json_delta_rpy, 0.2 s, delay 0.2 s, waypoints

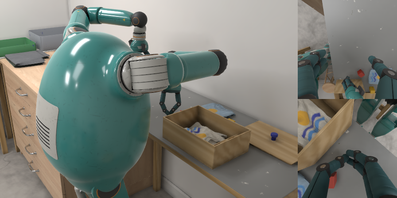R 338 31 63, -26 -27 -93, -71 70 -1, 0, tips 0 -5 145, 12 5 146, -12 3 146. L 340 263 197, 0 1 -100, 100 -8 0, 105, tips 0 62 146, 12 -60 147, -12 -61 147. Base. Camera -504 -937 677, 55 73 -40, 80 -60 1

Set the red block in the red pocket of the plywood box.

{"right": {"position": {"x": 4.4, "y": 1.5, "z": 17.8}, "grip": 0.40, "thumb": {"thumb_x": 0.0, "thumb_y": -32.3, "thumb_z": 1.8}, "index": {"index_x": 0.0, "index_y": 33.3, "index_z": 1.7}, "middle": {"middle_x": 0.0, "middle_y": 35.7, "middle_z": 0.7}}, "left": {"position": {"x": -0.8, "y": -0.2, "z": -0.3}, "rotation": {"roll": 0.0, "pitch": 0.0, "yaw": -0.5}, "thumb": {"thumb_x": 0.0, "thumb_y": 0.2, "thumb_z": 0.0}, "index": {"index_x": 0.0, "index_y": -1.0, "index_z": -0.3}, "middle": {"middle_x": 0.0, "middle_y": 0.3, "middle_z": -0.1}}, "base": {"forward": 0.1, "left": 0.4, "turn_left": 0.0}}
